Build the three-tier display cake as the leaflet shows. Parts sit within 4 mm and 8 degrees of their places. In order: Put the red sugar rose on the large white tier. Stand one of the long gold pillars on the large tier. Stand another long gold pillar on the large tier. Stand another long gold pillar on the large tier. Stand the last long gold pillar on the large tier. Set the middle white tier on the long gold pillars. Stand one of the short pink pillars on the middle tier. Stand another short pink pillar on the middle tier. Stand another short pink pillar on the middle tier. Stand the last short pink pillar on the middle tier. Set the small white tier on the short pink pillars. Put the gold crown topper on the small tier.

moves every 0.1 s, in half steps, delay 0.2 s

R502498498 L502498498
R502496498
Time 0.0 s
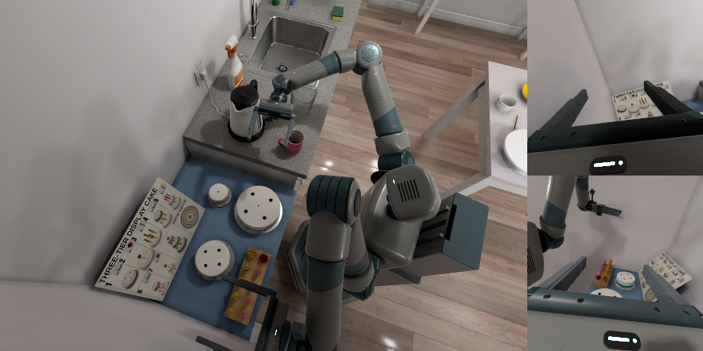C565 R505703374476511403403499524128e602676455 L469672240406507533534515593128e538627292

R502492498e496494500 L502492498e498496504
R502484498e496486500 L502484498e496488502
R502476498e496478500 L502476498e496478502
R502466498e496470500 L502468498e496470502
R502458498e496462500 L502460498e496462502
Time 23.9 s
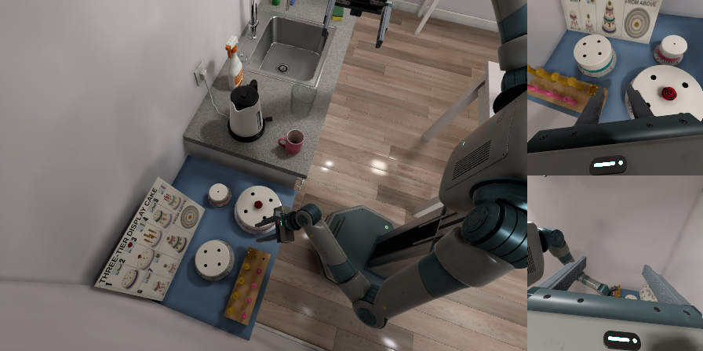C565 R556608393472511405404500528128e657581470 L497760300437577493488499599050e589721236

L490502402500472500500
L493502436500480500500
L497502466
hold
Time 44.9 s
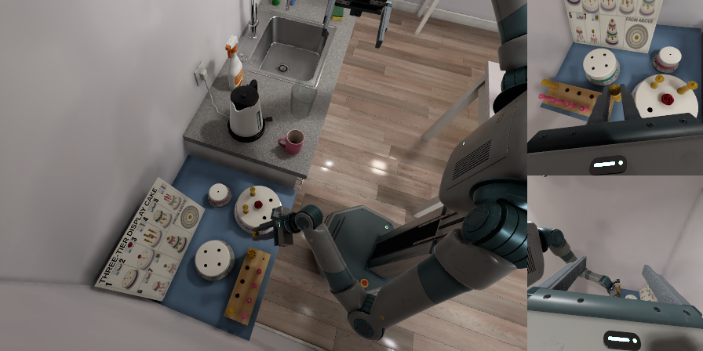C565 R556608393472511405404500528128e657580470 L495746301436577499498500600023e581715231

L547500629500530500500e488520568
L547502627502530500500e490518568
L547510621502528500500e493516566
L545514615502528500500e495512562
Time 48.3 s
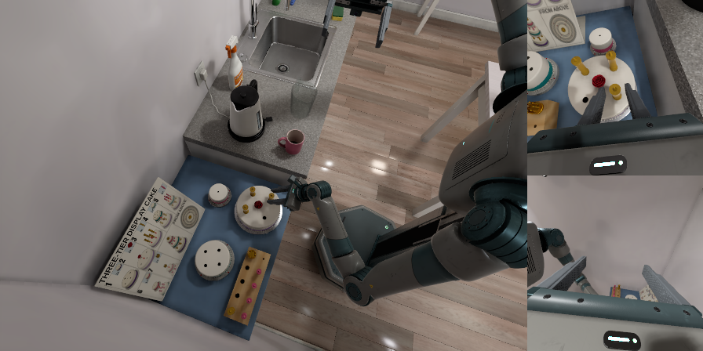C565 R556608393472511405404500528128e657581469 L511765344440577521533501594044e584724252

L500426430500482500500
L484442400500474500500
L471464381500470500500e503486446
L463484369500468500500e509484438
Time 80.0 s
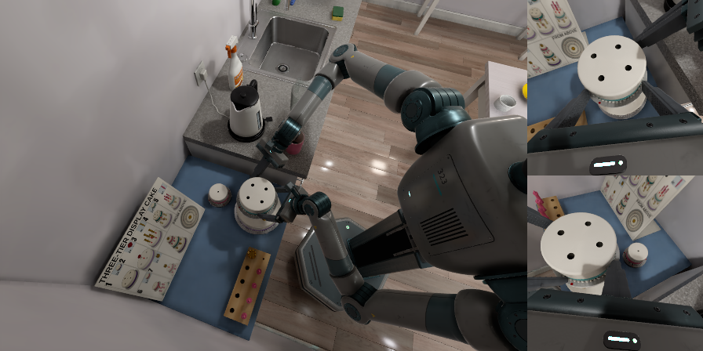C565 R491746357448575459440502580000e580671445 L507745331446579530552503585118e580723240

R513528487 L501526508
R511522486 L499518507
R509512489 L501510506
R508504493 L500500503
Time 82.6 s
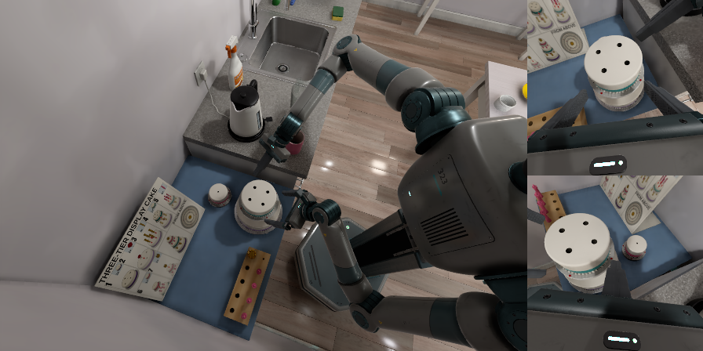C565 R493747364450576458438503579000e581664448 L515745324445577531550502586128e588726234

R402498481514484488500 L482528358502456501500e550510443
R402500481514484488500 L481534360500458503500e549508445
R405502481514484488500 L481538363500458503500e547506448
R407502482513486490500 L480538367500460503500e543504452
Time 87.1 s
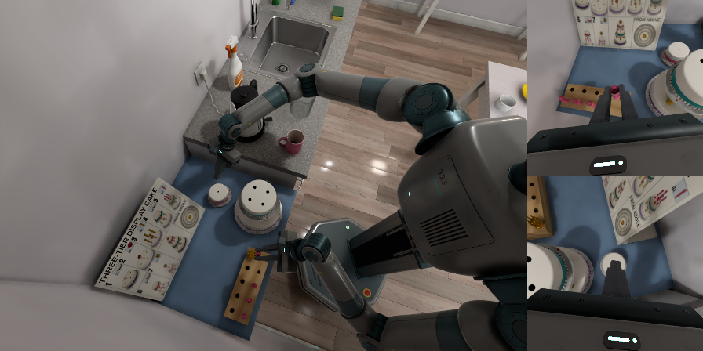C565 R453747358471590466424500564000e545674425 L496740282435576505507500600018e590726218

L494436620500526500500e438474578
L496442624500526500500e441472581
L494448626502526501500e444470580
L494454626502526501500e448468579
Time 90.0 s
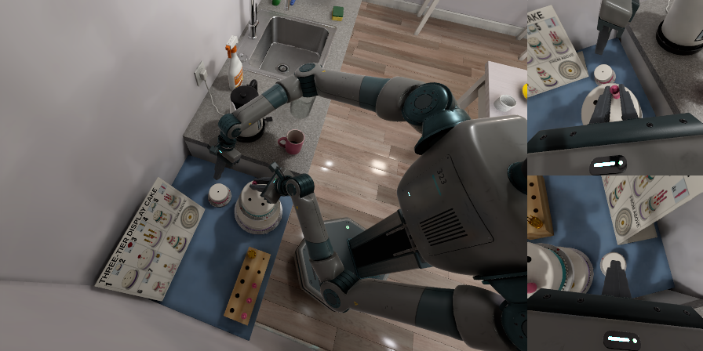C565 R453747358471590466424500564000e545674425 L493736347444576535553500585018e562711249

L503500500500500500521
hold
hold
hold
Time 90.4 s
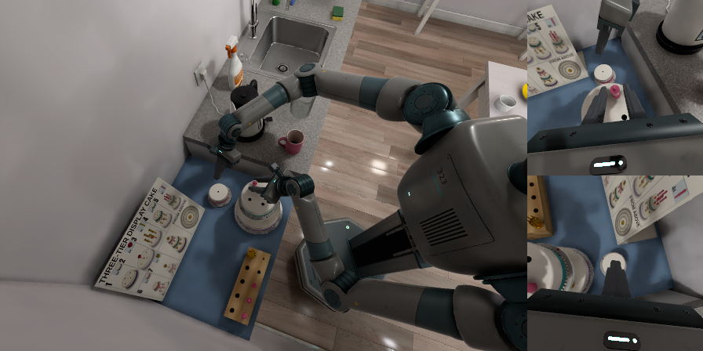C565 R453747359471590466424500564000e545674425 L493736347444576534553500585039e562711249

L505492497
L508484493
L513468490
L518450487
L523446465500494500500
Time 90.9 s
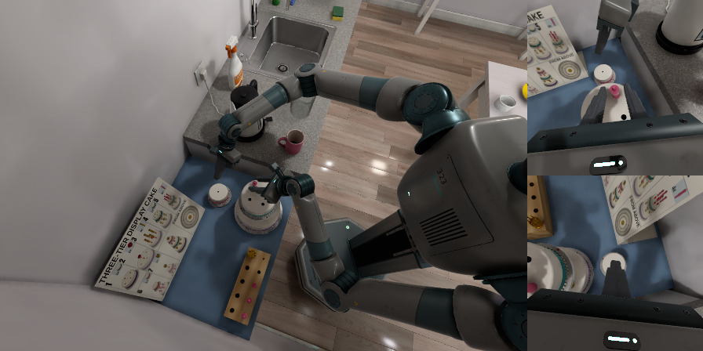C565 R453747358471590466424500564000e545674425 L493735347444575535553500585039e562711249

L522458428500480500500e510512475
L519484392500470500500e528526458
L517510373501462498500e541536446
L514532363500460500500e548538436
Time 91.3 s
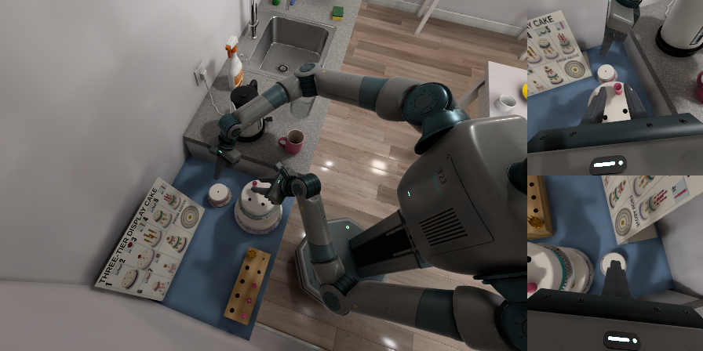C565 R453747359471590466423500564000e545674425 L496728341443575532550500587039e561711246

L513544362498460499500e553538433
L511552361498462499500e558534431
L510554362498462499500e559530432
L511556363500462500500e559528432
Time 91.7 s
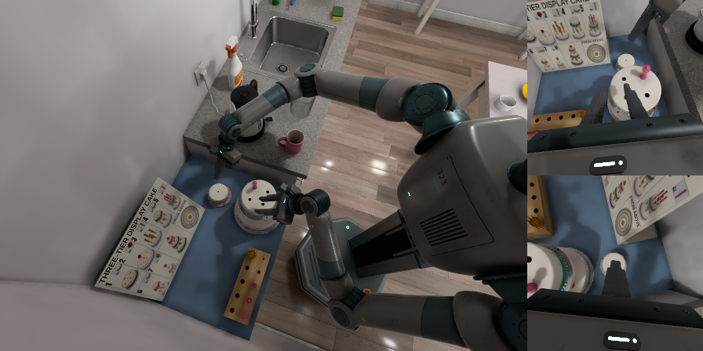C565 R454747358471590466423500564000e545674425 L498731320438576520530499595039e569717236

L512556366499462502500e559524435
L512558366499462502500e558520436
L511558371498464499500e557516441
L511560373498464499500
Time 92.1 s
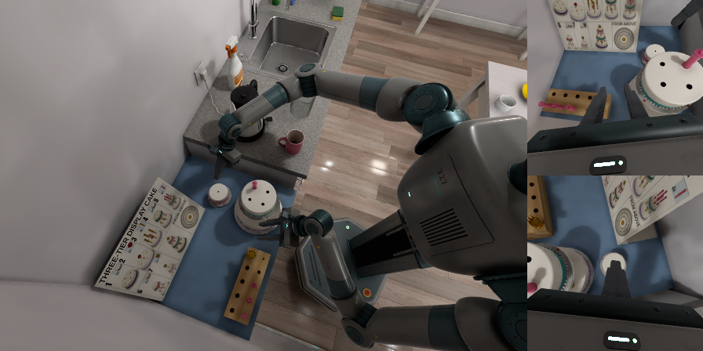C565 R454747358471590466424500564000e545674425 L499741297435576506508499600039e580723224

L511560376500466500500
L512562379500466500500
L510564385500466500500
L509562402500472500500
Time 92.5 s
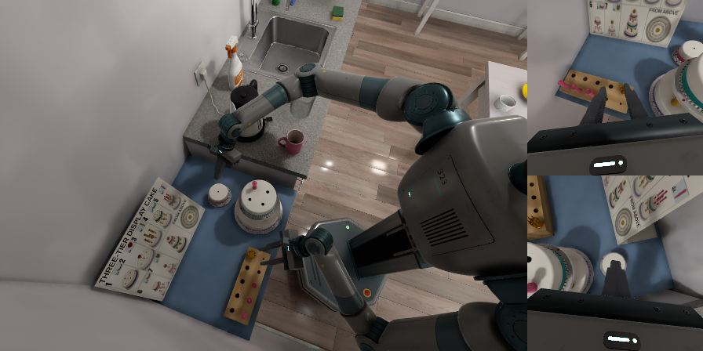C565 R453747358471590466424500564000e545674425 L501751276436576492488499599039e590725214

L505554430499478502500
L504538457
L502520478
L503508490498498499500
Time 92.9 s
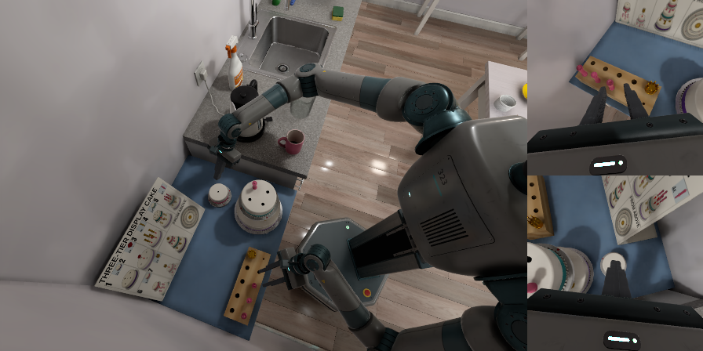C565 R454747358471590466424500564000e545674425 L502762259438576482471499596039e597726207

L502502497
hold
hold
L492510497
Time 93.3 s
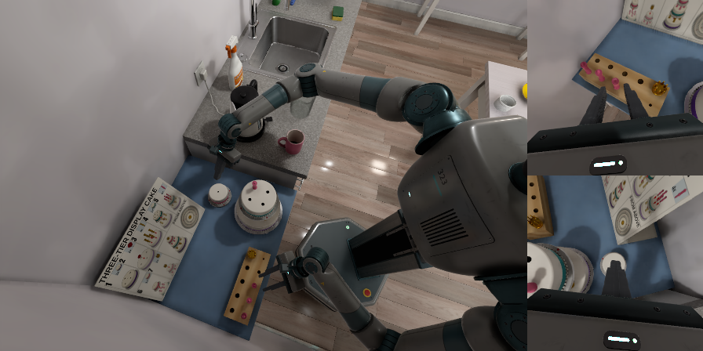C565 R454747359471590466424500564000e545674425 L502764257439576480469500595039e598726206

L481522492
L466540488502498501500
L459550488
L462548487
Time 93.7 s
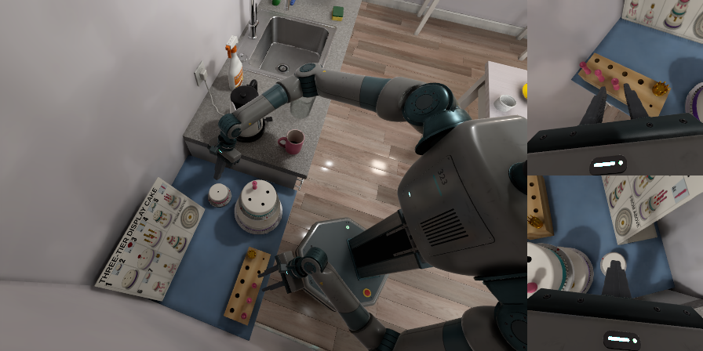C565 R454747358471590466424500564000e545674425 L501766256439576479469500595039e597726207

L469538488
L481522492
hold
hold
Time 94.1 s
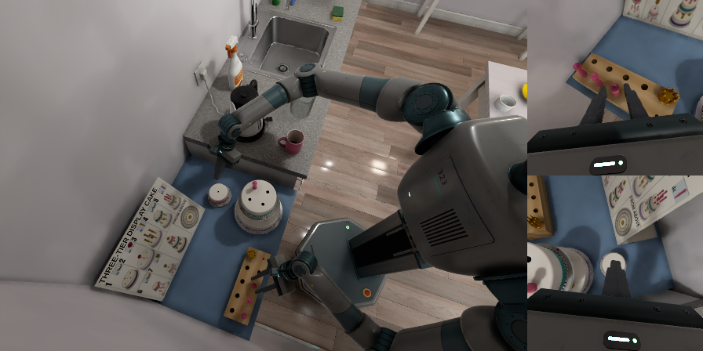C565 R453747358471590466424500564000e545674425 L494774254439576479468500595039e595725207

hold
L501498498500500500471
Le502502504
hold
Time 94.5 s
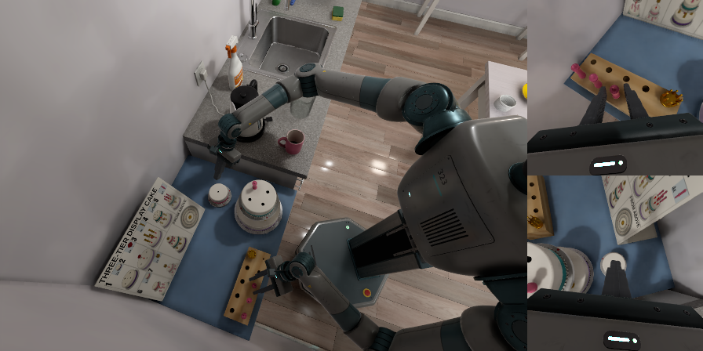C565 R454747358471590466424500564000e545674425 L493776254439576479468500595039e594725207

hold
hold
L503488500
L503474500
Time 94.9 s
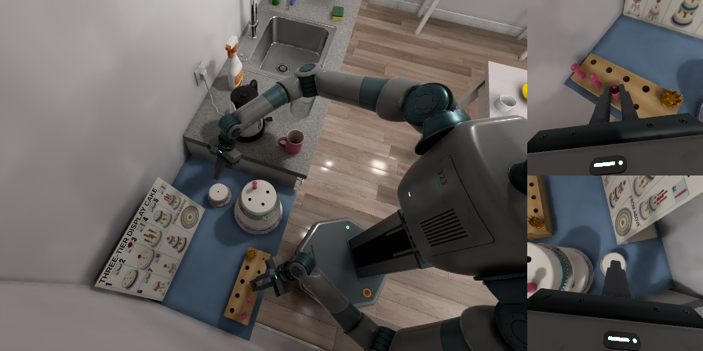C565 R454747358471590466424500564000e545674425 L493776254439576479468500595018e594725208

L501452498
L502432501500502500500
L500416523500510500500
L497404552500520500500
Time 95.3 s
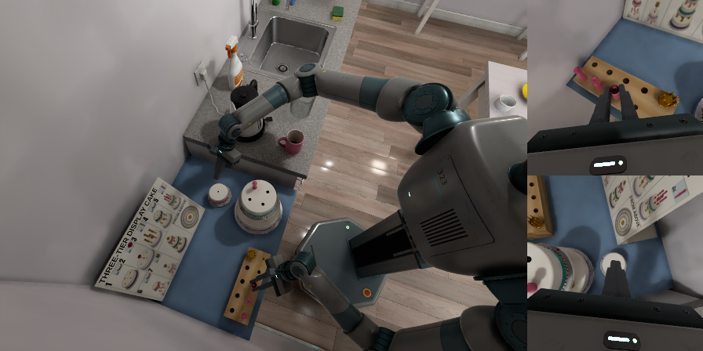C565 R453747358471590466424500564000e545674425 L493771254439576479468500595018e594725208

L495402580500526500500
L496406599500532500500e446488536
L494412610500534500500
L495418616500534500500
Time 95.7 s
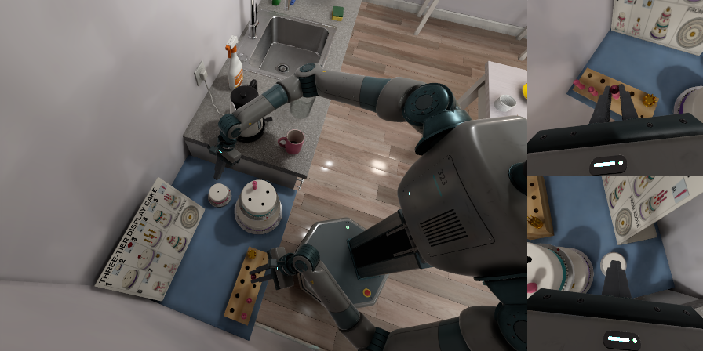C565 R454747358471590466424500564000e545674425 L492755263437576486478500598018e588723208

L494420617500534500500
L495422619502536501500
L495424619502536501500e437474557
L497426620502536501500e437472563
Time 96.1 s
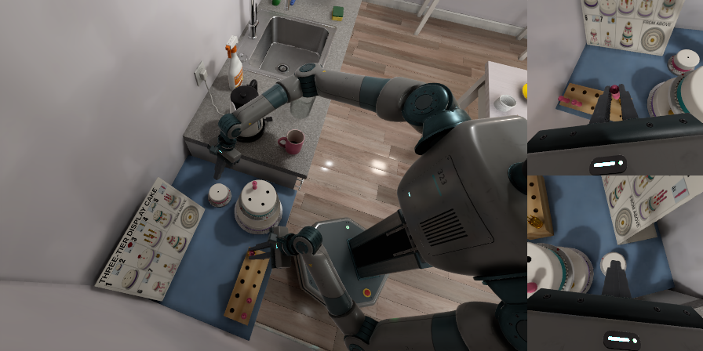C565 R453747359471590466424500564000e545674425 L491742283435576499498500600018e578721216

L497428620500536500500e439468567
L497430620500536500500e439464567
L497436620501536498500e441462565
L498444618501536498500e445462563
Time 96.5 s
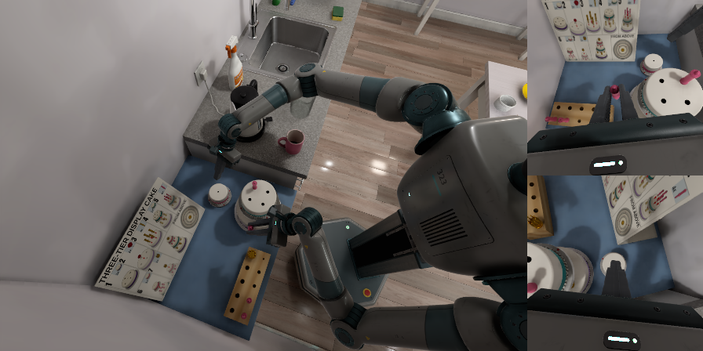C565 R453747358471590466424500564000e545674425 L489730303436576512519500598018e568716225

L498456618502536501500e453462560
L498470611502536501500e461466553
L500494587502530501500
L502514555502520501500
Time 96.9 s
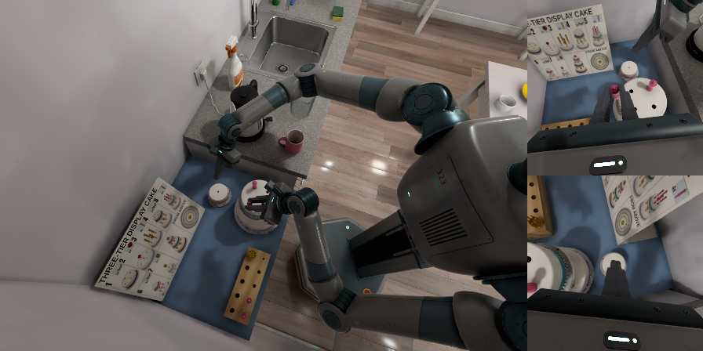C565 R453747359471590466424500564000e545674425 L488721324440576525539500592018e559710236

L504516527502512501500
hold
L503502500
hold
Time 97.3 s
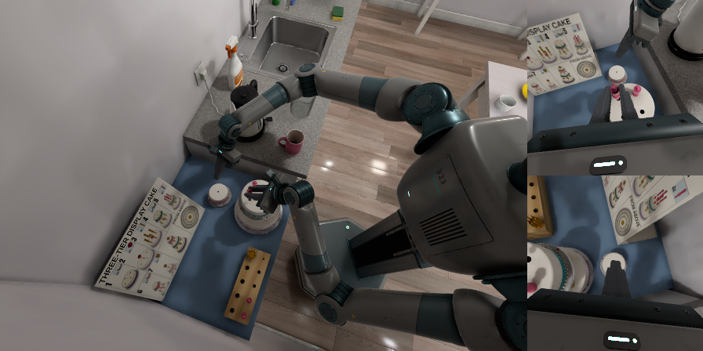C565 R453747359471590466423500564000e545674425 L488723333443576532549500587018e556708241

hold
hold
L500506500
L500516500
L500528500
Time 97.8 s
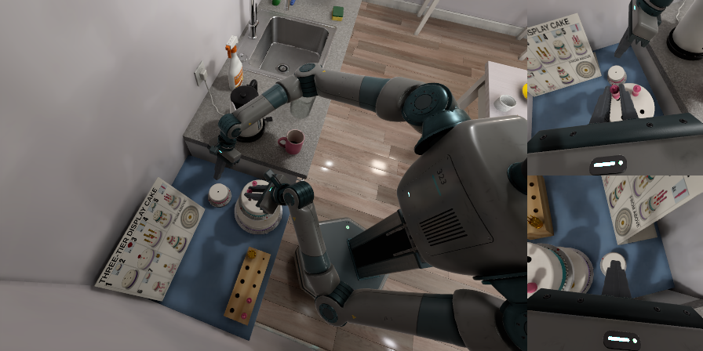C565 R453747359471590466424500564000e545674425 L488723333444576532550500587018e556708240

L500536500
L503542500
L503542500
L504540498e517512501
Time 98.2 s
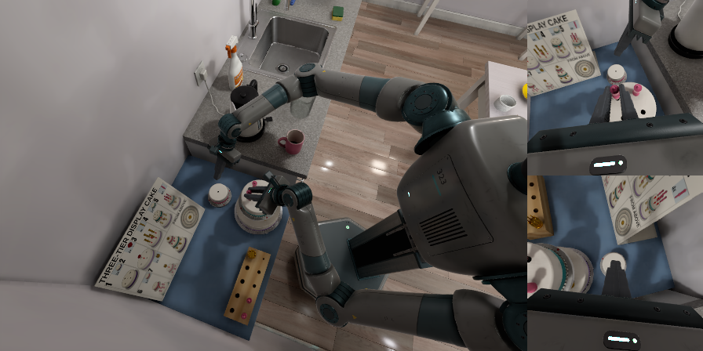C565 R453747358471590466424500564000e545674425 L488727334444576532550500587018e557709240

L502530497
L502518497
hold
hold
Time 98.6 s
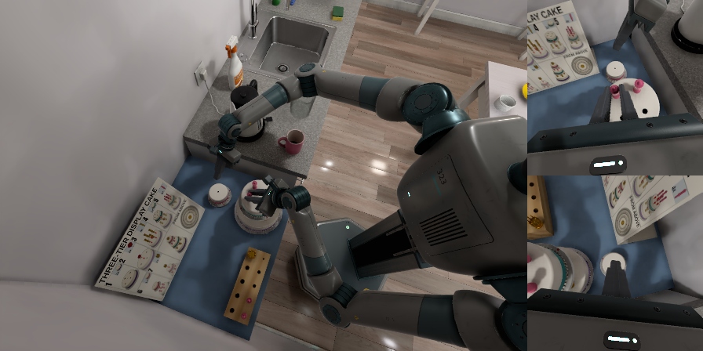C565 R453747358471590466424500564000e545674425 L488734334444576532550500587018e560711239

hold
hold
L503498500500500500521
hold
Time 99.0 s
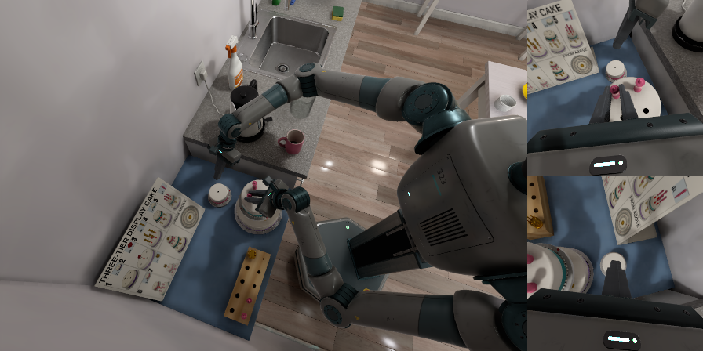C565 R453747358471590466424500564000e545674425 L488736334444576532550500587018e561711239

hold
hold
L505492497
L507484495
L513470490
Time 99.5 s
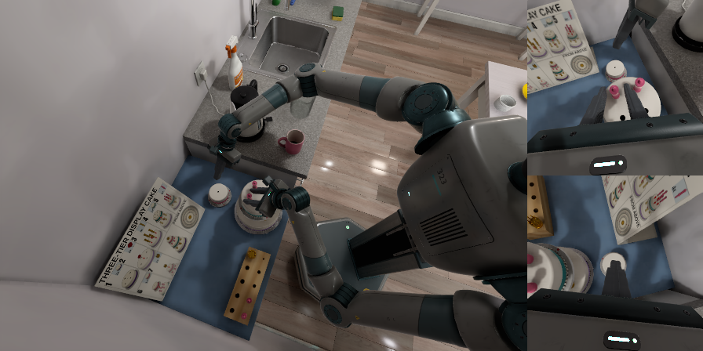C565 R453747358471590466424500564000e545674425 L488735334444576532550500587039e561711239

L520452488
L525446466500492500500
L522456433500478500500e510510485
L518482400500464500500e528522471
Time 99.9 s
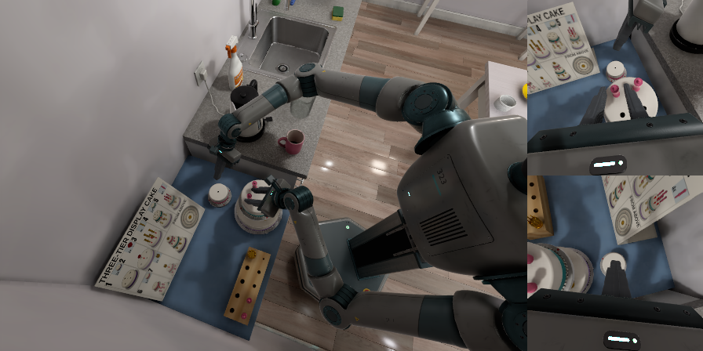C565 R453747358471590466424500564000e545674425 L490730333443576532549500587039e560711238

L515510379500456500500e542532460
L512530366500454500500e551534451
L510544362500454500500e555534447
L510550362498454499500e558532446
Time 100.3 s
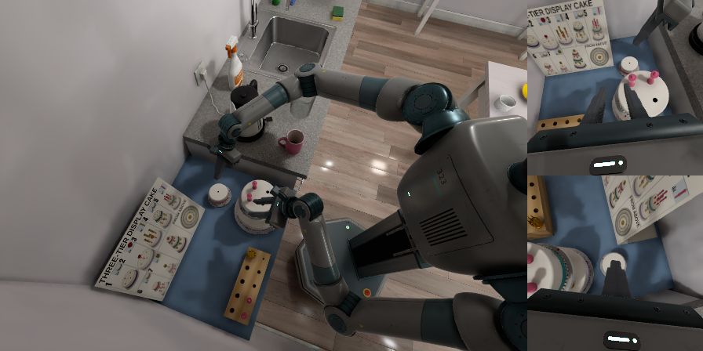C565 R454747358471590466423500564000e545674425 L492728317438576521532499595039e564714234

L511554363498454499500
L510556365498454499500
L512558366500456500500
L510558368499456502500
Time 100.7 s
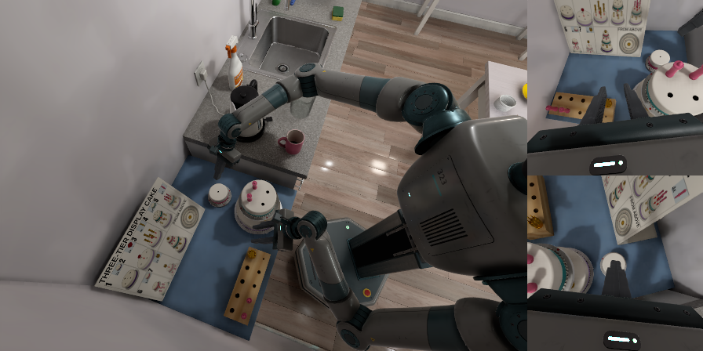C565 R453747358471590466424500564000e545674425 L494737294436577504506499600039e573719224

L512558369499456502500e555518460
L511560373498458499500e553516465
L511560376498458499500
L511564381498460499500
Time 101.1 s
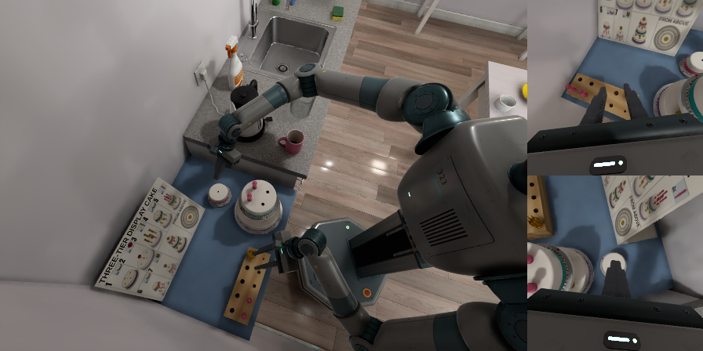C565 R454747358471590466424500564000e545674425 L495747272437576488480499598039e583723215

L510566388500460500500
L507562404499466502500
L508554429499474502500
L505538455
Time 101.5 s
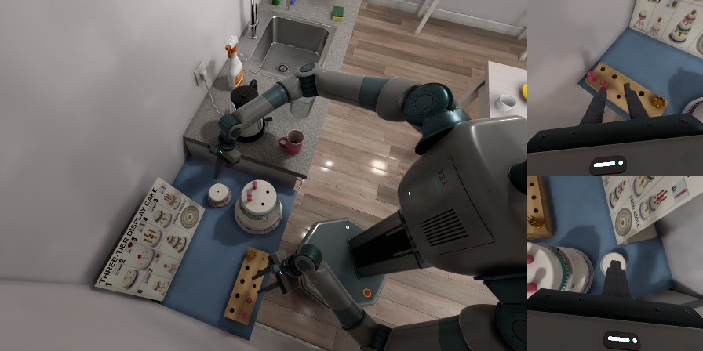C565 R454747358471590466424500564000e545674425 L497759251443577472456500590039e593725209

L503520480500492500500
hold
L501500498
hold
